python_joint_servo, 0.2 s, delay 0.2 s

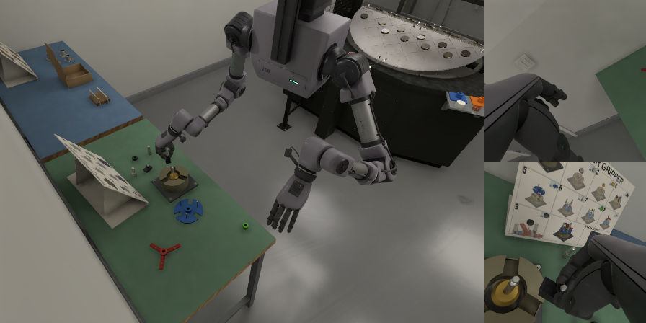R joints -20 14 103 -13 -60 53, 347 -402 143, -4 3 -100, 76 -65 -5, 10, tips 14 33 124, 21 58 126, 5 56 125, -12 43 56, -28 40 51. L joints 9 40 127 -145 92 -157, 440 270 409, 0 0 -100, -100 0 0, 96, tips 15 12 123, 26 -105 124, 5 -106 125, -16 -106 122, -40 -102 103. Torso joints 737. Base. Camera 967 462 1193, -57 -39 -72, -61 79 5
right.servo_j([-0.340, 0.244, 1.789, -0.232, -1.039, 0.917])
right.gripper.move(0.010)
right.move_thumb(0.014, 0.033, 0.124)
right.move_index(0.021, 0.058, 0.126)
right.move_middle(0.005, 0.056, 0.125)
right.move_ring(-0.012, 0.043, 0.056)
right.move_little(-0.028, 0.040, 0.051)
left.servo_j([0.164, 0.704, 2.209, -2.530, 1.601, -2.745])
left.gripper.move(0.096)
left.move_thumb(0.015, 0.012, 0.123)
left.move_index(0.026, -0.105, 0.124)
left.move_middle(0.005, -0.106, 0.125)
left.move_ring(-0.016, -0.106, 0.122)
left.move_little(-0.040, -0.102, 0.103)
torso.move(0.737)
base.move(0.000, 0.000, 0.000)

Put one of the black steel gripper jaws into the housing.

right.servo_j([-0.285, 0.182, 1.688, -0.195, -1.045, 0.844])
right.gripper.move(0.000)
right.move_thumb(0.017, 0.053, 0.116)
right.move_index(0.020, 0.045, 0.121)
right.move_middle(0.005, 0.049, 0.121)
right.move_little(-0.027, 0.039, 0.051)
